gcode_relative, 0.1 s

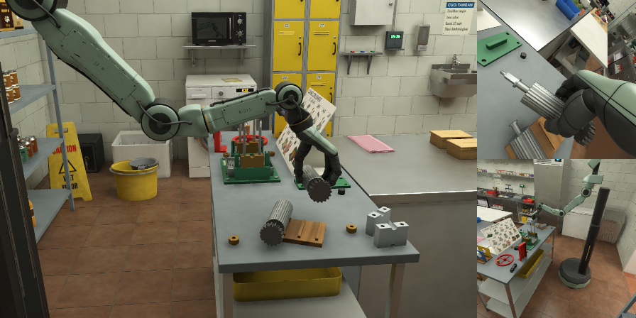R 771 -4 989, -18 -6 -98, 98 0 -18, 49, tips 21 22 149, 27 90 150, 5 90 150, -16 89 145. Base. Camera 432 -1122 1460, 11 94 -33, 99 -11 0

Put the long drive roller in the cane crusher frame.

G91 G1 X2.3 Y12.3 Z6.4 A-0.7 B0.1 C4.1 S33.9
